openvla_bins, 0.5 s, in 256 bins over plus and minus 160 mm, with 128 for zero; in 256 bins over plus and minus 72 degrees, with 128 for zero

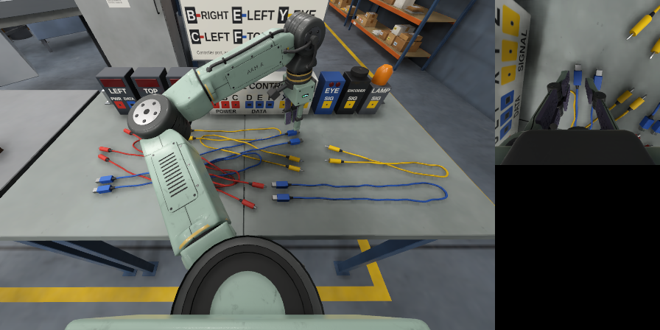R 152 -142 587, 13 58 81, 31 75 -59, 27. Base. Head 0 52. Camera 429, 0 -62 -78

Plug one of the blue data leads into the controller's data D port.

122 144 145 128 130 130 58 128 128 128 128 128
